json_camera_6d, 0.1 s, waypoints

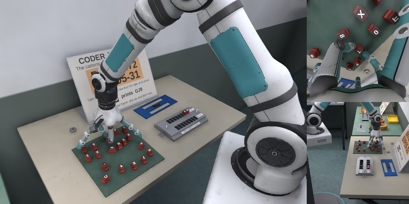R -172 137 830, -6 83 55, -33 -53 78, 91, tips 0 -22 147, 112 -36 129, 12 17 146, -69 95 129, -112 -36 129. Camera 604, 6 -84 -55
{"arm": {"position": [-0.172, 0.137, 0.830], "rotation": [-0.942, 0.136, -0.306, -0.330, -0.535, 0.778], "gripper": 0.091, "thumb": [0.000, -0.022, 0.147], "index": [0.112, -0.036, 0.129], "middle": [0.012, 0.017, 0.146], "ring": [-0.069, 0.095, 0.129], "little": [-0.112, -0.036, 0.129]}}

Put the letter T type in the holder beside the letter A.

{"arm": {"position": [-0.172, 0.138, 0.830], "rotation": [-0.939, 0.139, -0.313, -0.338, -0.534, 0.775], "gripper": 0.086, "thumb": [0.000, -0.017, 0.146], "index": [0.112, -0.036, 0.129], "middle": [0.010, 0.015, 0.147], "ring": [-0.069, 0.095, 0.129], "little": [-0.112, -0.036, 0.129]}}
